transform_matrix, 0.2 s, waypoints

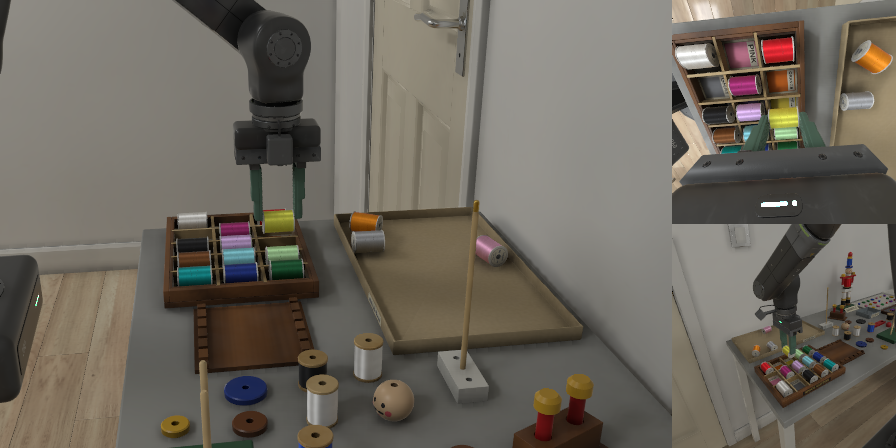R 503 25 77, 0 0 -100, 100 -4 0, 42. Base. Camera 357 -985 471, 20 90 -38, 98 -22 1
matrix: 0.041 0.999 0.002 0.503 0.999 -0.041 0.000 0.025 0.000 0.002 -1.000 0.077; gripper: 0.042
base: 0.000 0.000 0.000

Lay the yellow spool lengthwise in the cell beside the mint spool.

matrix: 0.042 0.999 0.001 0.503 0.999 -0.042 -0.001 0.024 0.000 0.001 -1.000 0.059; gripper: 0.039
